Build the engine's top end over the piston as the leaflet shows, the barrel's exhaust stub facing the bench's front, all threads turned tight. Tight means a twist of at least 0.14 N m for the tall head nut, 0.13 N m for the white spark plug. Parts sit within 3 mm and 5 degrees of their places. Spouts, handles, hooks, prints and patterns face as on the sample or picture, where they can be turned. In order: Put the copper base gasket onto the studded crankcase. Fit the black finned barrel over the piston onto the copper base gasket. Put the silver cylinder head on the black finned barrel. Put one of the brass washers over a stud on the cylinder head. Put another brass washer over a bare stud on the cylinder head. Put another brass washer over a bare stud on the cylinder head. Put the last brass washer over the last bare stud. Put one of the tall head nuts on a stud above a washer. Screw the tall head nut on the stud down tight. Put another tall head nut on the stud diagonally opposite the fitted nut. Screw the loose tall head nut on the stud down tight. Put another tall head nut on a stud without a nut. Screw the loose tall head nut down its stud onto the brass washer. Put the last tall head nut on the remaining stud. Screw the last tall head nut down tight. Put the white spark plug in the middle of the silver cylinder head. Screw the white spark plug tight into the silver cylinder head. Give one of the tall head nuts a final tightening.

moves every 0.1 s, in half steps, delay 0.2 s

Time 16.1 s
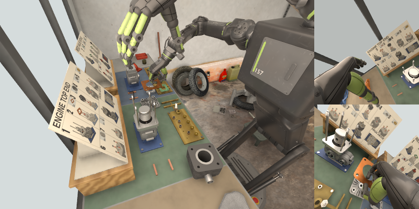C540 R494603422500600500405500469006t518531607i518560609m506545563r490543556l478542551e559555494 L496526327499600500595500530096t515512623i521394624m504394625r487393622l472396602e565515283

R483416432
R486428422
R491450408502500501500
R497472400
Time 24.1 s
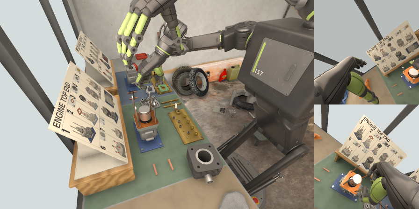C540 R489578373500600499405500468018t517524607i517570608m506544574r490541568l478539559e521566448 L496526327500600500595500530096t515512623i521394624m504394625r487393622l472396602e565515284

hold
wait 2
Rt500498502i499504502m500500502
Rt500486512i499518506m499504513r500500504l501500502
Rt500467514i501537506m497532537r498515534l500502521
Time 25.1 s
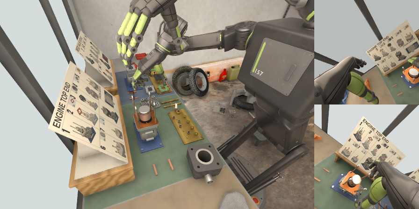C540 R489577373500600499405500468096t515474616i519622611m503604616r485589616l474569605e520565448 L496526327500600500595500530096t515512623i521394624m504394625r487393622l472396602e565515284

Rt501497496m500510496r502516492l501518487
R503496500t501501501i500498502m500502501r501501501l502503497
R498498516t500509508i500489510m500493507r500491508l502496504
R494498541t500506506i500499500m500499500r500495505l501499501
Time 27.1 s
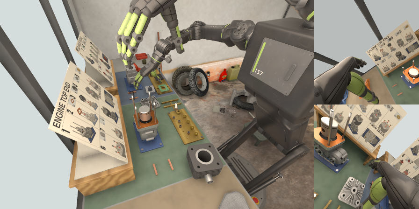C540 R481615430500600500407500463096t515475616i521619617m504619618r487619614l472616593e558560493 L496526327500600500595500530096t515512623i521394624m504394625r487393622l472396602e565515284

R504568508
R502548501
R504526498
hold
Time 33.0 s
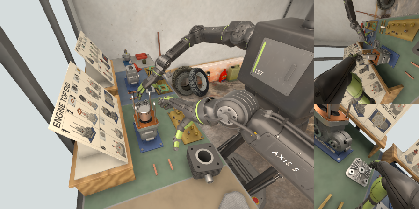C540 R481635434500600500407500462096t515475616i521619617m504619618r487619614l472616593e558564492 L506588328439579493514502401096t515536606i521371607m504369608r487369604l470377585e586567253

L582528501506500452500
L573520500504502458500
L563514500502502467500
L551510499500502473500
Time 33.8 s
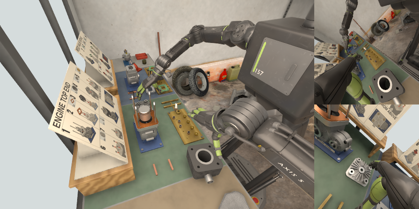C540 R481635434500600500407500462096t515475616i521619617m504619618r487619614l472616593e558564492 L538601329496600500514500401096t515536606i521371607m504369608r487369604l470377585e591569251

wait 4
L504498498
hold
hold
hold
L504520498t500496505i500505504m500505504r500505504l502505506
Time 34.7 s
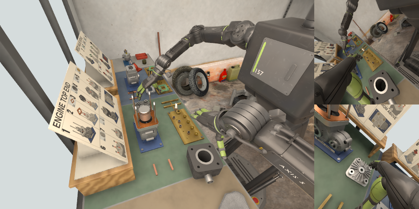C540 R481635434500600500407500462096t515475616i521619617m504619618r487619614l472616593e558564492 L541601329500600500514500401096t515536606i521371607m504369608r487369604l470377585e591570251

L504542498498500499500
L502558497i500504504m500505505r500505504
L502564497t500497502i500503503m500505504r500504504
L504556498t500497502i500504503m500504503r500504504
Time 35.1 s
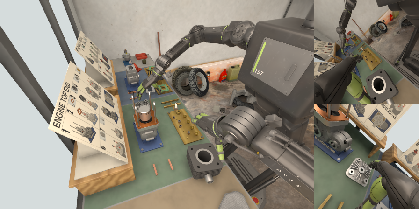C540 R481635434500600500407500462096t515475616i521619617m504619618r487619614l472616593e558564492 L541609329501600500514500401096t515532611i521375611m504374612r487374608l472382591e593573252

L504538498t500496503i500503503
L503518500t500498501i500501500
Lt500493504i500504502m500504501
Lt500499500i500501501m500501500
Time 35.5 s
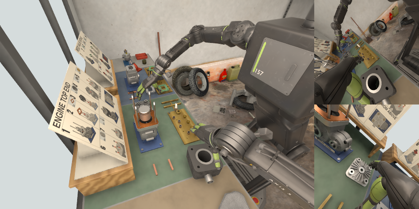C540 R481635434500600500407500462096t515475616i521619617m504619618r487619614l472616593e558564492 L541618328501600500514500401096t515529613i521378614m504378615r487378612l472382592e594577252

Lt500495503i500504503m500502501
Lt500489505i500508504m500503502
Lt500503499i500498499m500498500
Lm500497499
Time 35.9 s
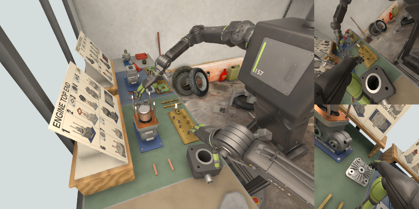C540 R481635434500600500407500462096t515475616i521619617m504619618r487619614l472616593e558564492 L541618329501600500514500401096t515521617i521384617m504381617r487378612l472382592e595577252

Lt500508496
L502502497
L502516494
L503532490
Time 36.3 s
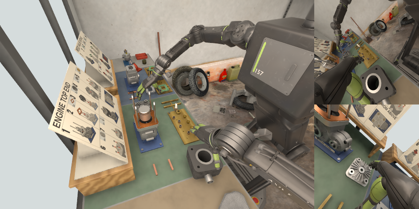C540 R481635434500600500407500462096t515475616i521619617m504619618r487619614l472616593e558564492 L541619328500600500514500401096t515527615i521379615m504378616r487378612l472382592e595577252

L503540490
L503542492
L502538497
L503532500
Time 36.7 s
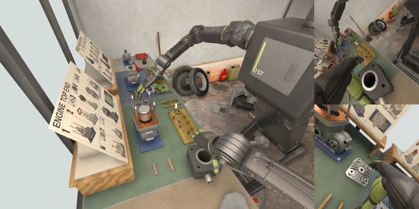C540 R481635434500600500407500462096t515475616i521619617m504619618r487619614l472616593e558564492 L541626327501600500514500401096t515527614i521379615m504378616r487378612l472382592e596580252

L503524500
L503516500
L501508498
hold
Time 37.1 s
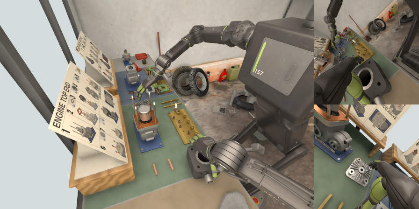C540 R481635434500600500407500462096t515475616i521619617m504619618r487619614l472616593e558564492 L541632327501600500514499401096t515527614i521379615m504378616r487378612l472382592e598583253

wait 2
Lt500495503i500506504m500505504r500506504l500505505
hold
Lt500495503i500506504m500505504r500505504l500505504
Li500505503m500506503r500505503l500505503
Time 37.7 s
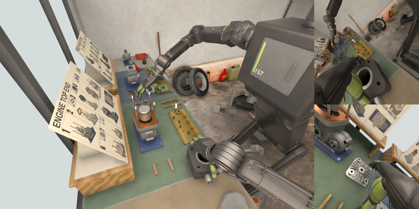C540 R481635434500600500407500462096t515475616i521619617m504619618r487619614l472616593e558564492 L541633327501600500514500401096t515527615i521380616m504379617r487380613l472384593e598583253

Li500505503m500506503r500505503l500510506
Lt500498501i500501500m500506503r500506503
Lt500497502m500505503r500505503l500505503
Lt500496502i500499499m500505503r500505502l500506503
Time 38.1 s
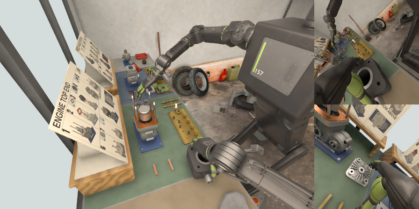C540 R481635434500600500407500462096t515475616i521619617m504619618r487619614l472616593e558564492 L541633327500600500514500401096t515521618i521386620m504387622r488387618l473395602e598583254

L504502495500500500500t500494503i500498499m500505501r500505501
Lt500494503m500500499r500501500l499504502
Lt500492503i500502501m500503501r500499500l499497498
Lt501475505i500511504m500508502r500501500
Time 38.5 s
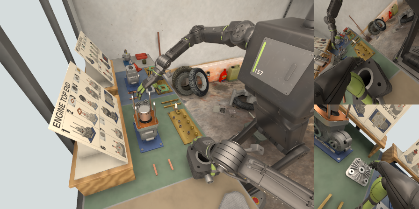C540 R481635434500600500407500462096t515475616i521619617m504619618r487619614l472616593e558564492 L541633327500600500514500401096t515517620i521386619m504392625r488392621l473399604e598583253

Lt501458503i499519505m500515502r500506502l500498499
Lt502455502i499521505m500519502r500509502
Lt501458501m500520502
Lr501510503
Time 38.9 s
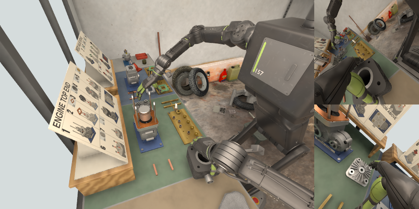C540 R481635434500600501407500462096t515475616i521619617m504619618r487619614l472616593e558564492 L541633327500600500514500401096t515511622i521390620m504390624r487390620l472396602e598583253

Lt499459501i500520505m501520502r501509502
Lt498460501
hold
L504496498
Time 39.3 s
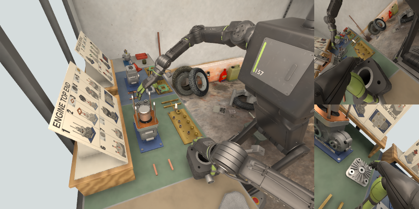C540 R481635434500600500407500462096t515475616i521619617m504619618r487619614l472616593e558564492 L541633326500600500514500401096t517510623i520389620m503390624r487390620l472396603e598583253

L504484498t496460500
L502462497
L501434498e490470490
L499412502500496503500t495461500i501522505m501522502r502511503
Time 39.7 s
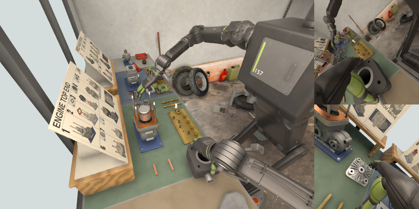C540 R481635434500600500407500462096t515475616i521619617m504619618r487619614l472616593e558564492 L541632327501600499514499401096t517510623i520388620m503389624r487390620l472396603e598583253

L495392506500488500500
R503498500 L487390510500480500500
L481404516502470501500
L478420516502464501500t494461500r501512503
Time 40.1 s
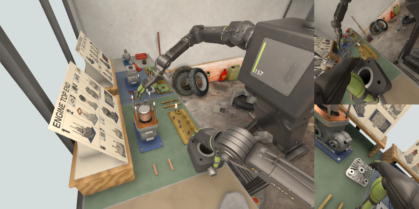C540 R481635434500600501407500462096t515475616i521619617m504619618r487619614l472616593e558564492 L540616327500600499518499402096t516510623i521389620m504389624r488389620l472396603e595576251

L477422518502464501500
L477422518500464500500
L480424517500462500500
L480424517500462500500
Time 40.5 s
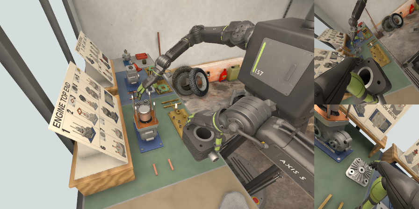C540 R481635434500600501407500462096t515475616i521619617m504619618r487619614l472616593e558564492 L535599331500600500541500409096t515510623i521388620m504389624r488389620l472396603e590569252

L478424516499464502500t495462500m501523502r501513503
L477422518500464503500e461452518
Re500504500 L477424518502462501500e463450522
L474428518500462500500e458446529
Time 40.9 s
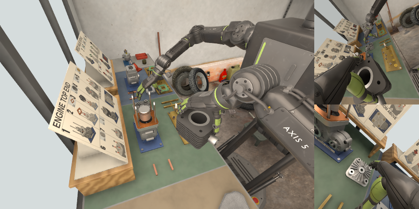C540 R481635434500600500407500462096t515475616i521619617m504619618r487619614l472616593e558564492 L530584334501600499565499424096t515510623i521388620m504389624r488389620l472396603e582561255

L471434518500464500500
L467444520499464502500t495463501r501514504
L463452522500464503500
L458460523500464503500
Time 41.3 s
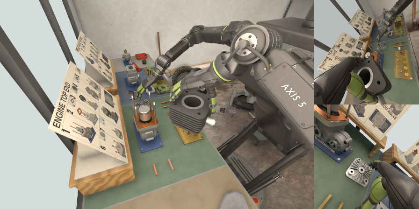C540 R481635434500600501407500462096t515475616i521619617m504619618r487619614l472616593e559564492 L524570339501600500583499445096t515510623i521388620m504389624r488389620l472396603e573550261

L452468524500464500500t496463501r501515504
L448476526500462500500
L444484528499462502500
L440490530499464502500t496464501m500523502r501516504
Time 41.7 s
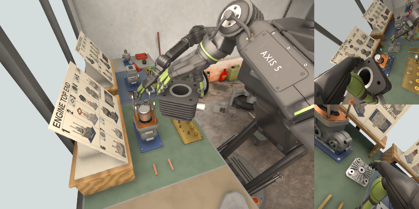C540 R481635434500600501407500462096t515475616i521619617m504619618r487619614l472616593e558565492 L514563344501600500595499470096t514511623i521389620m505389624r488389620l472396603e565543270

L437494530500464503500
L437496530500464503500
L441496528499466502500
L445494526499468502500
